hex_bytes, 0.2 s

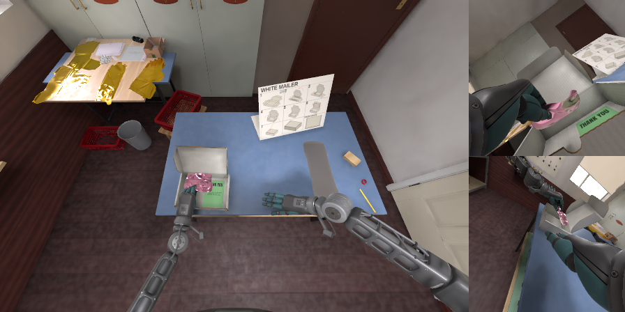R 222 715 90, 0 100 0, -95 0 31, 28, tips 56 104 75, 27 144 96, 4 151 106, -17 144 98. L -184 728 176, 3 71 70, -4 70 -71, 0, tips 16 -50 123, 16 -66 125, 6 -44 67, -10 -41 60. Base. Head 0 64. Camera 1594, 0 90 44, 100 0 0

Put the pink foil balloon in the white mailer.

800800800800800800B478008008008008008008008008008008008007FD86387E7227F680FFFF800800800800800800800800800800800800800800800800800
